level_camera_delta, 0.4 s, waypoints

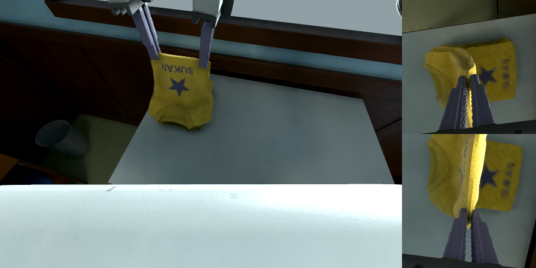R 9 262 388, -10 99 3, 25 -1 97, 8. L -135 262 424, 9 100 -2, 24 0 97, 8. Base. Head 0 60. Camera 1255, 0 87 50, 100 0 0

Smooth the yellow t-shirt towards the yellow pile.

R493472471500500505499 L492472472498500494501 B500500500
